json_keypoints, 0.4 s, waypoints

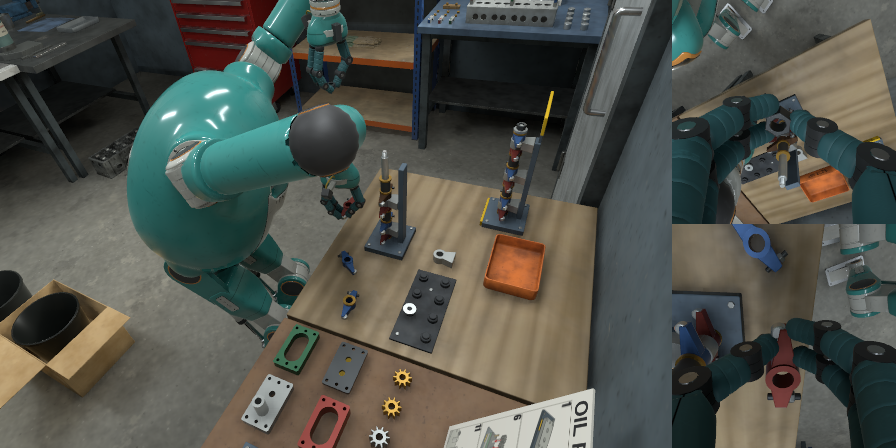R 310 -86 113, -1 4 -100, -97 25 2, 5, tips 0 -12 145, 12 9 146, -12 12 147. L 295 57 371, -2 0 -100, 76 65 -1, 7, tips 0 12 145, 12 -12 146, -12 -14 147. Base. Camera 431 -844 780, -14 72 -68, 99 9 -10
{"right": {"points": [311.3, -90.7, 233.3, 322.5, -88.9, 113.1, 298.0, -82.6, 113.6], "thumb": [0.0, -11.7, 144.8], "index": [11.5, 9.3, 145.9], "middle": [-11.5, 12.1, 146.9]}, "left": {"points": [296.8, 56.8, 491.1, 305.1, 65.9, 370.9, 284.5, 48.4, 371.2], "thumb": [0.0, 11.6, 144.7], "index": [11.5, -11.6, 145.7], "middle": [-11.5, -13.5, 147.1]}, "base": [0.0, 0.0, 0.000]}

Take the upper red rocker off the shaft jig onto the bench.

{"right": {"points": [310.9, -92.5, 157.0, 320.2, -89.0, 37.0, 300.9, -83.9, 37.3], "thumb": [0.0, 12.6, 131.0], "index": [11.5, -8.0, 137.6], "middle": [-11.5, -10.3, 136.3]}, "left": {"points": [297.0, 57.0, 490.8, 302.5, 63.8, 370.7, 287.2, 50.8, 370.9], "thumb": [0.0, 5.0, 141.9], "index": [11.5, -6.8, 143.8], "middle": [-11.5, -7.8, 145.2]}}
